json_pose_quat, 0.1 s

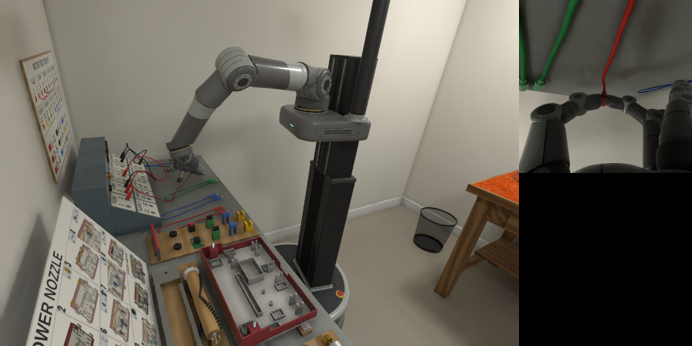R 539 -194 38, -16 -70 -70, 91 -38 17, 4, tips 0 -17 158, 30 115 165, 0 10 160, -30 109 168. Base. Camera 566 1036 609, -26 -87 -43, -96 26 6
{"arm": {"position": [0.539, -0.194, 0.038], "rotation": [0.278, 0.783, 0.484, -0.273], "gripper": 0.004, "thumb": [0.000, -0.017, 0.158], "index": [0.030, 0.115, 0.165], "middle": [0.000, 0.010, 0.160], "ring": [-0.030, 0.109, 0.168]}, "base": [0.000, 0.000, 0.000]}

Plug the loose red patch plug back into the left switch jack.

{"arm": {"position": [0.539, -0.194, 0.043], "gripper": 0.000, "thumb": [0.000, -0.011, 0.154], "index": [0.030, 0.111, 0.169], "middle": [0.000, 0.000, 0.155], "ring": [-0.030, 0.102, 0.172]}}
